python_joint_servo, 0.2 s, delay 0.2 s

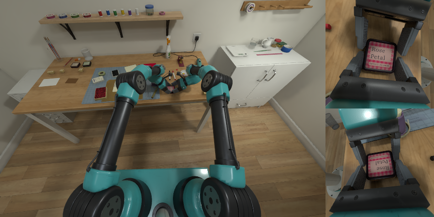R joints 4 72 50 41 68 66, 782 -114 31, 0 85 -53, 100 0 0, 75. L joints -13 76 50 28 51 86, 782 -71 22, 1 -67 -74, -100 -1 0, 75. Camera 43 -2 742, 59 -1 -81, -2 -100 0
right.servo_j([0.066, 1.259, 0.874, 0.724, 1.178, 1.157])
right.gripper.move(0.075)
left.servo_j([-0.227, 1.334, 0.875, 0.491, 0.897, 1.499])
left.gripper.move(0.075)

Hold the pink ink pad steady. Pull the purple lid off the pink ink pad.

right.servo_j([0.063, 1.246, 0.880, 0.727, 1.183, 1.162])
right.gripper.move(0.060)
left.servo_j([-0.225, 1.342, 0.870, 0.487, 0.894, 1.500])
left.gripper.move(0.060)
